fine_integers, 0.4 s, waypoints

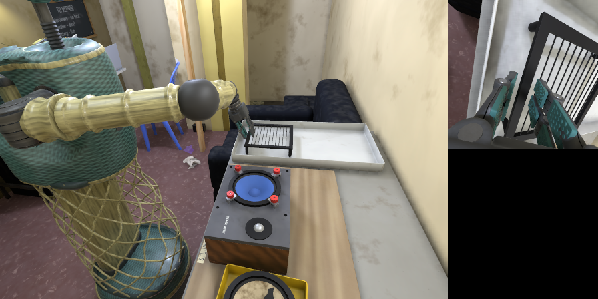R 591 376 924, 38 3 -92, 92 7 38, 31. Base. Camera 854 -664 1551, -30 78 -56, 95 31 -8
59096,37558,92443,19342,20893,4176,3059,0,0,0

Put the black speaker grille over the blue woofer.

59113,37553,92409,19370,20910,4165,0,4,0,0
